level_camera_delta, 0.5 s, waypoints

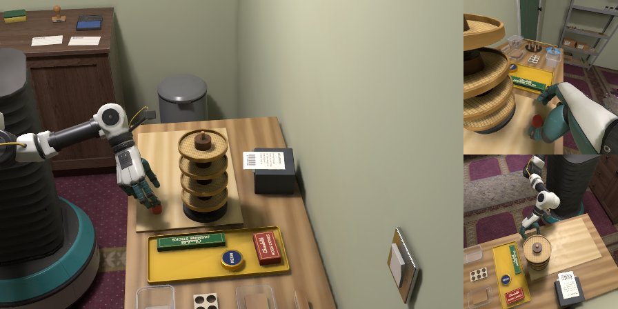R -197 1022 1131, 47 89 2, 3 0 -100, 56, tips 15 11 124, 23 82 126, 6 82 125, -10 41 65, -22 39 60. Base. Camera 1095, 0 62 78, 100 0 0

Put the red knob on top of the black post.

R500513500500500500494t500505500i500496500m500495500r500500500l500500500 B500500500
